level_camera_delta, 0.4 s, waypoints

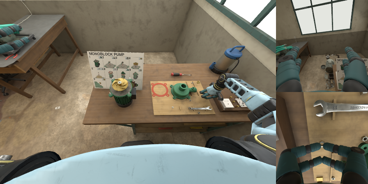R 539 643 360, 0 100 0, -100 0 -1, 3, tips 19 -10 108, 19 10 108, -19 7 108, -19 -7 108. L -456 148 321, -12 7 99, 98 14 11, 112, tips 19 66 131, 19 -66 131, -19 -66 131, -19 66 131. Base. Camera 676, 0 84 54, 100 0 0

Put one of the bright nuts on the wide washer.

R490451506500477500497t500501499i500496498m500498499r500502499 L500500500500500500500i500500500m500500500 B500500500
